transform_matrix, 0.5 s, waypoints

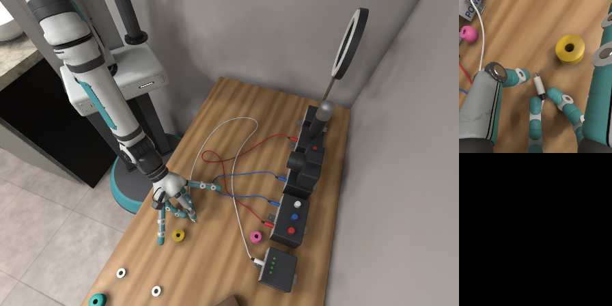R 615 65 26, 66 17 -73, -71 -19 -68, 34, tips 0 -26 146, 111 -36 131, 15 20 146, -14 19 146, -113 -36 129. Camera 868 65 719, -46 27 -85, 51 86 -1
matrix: 0.254 -0.710 0.657 0.615 -0.967 -0.189 0.171 0.065 0.003 -0.679 -0.735 0.026; gripper: 0.034; thumb: 0.000 -0.026 0.146; index: 0.111 -0.036 0.131; middle: 0.015 0.020 0.146; ring: -0.014 0.019 0.146; little: -0.113 -0.036 0.129

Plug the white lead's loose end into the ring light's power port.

matrix: 0.254 -0.710 0.657 0.614 -0.967 -0.189 0.170 0.064 0.003 -0.679 -0.734 0.019; gripper: 0.013; thumb: 0.000 -0.017 0.146; index: 0.113 -0.037 0.129; middle: 0.009 0.013 0.146; ring: -0.010 0.014 0.146; little: -0.113 -0.037 0.130
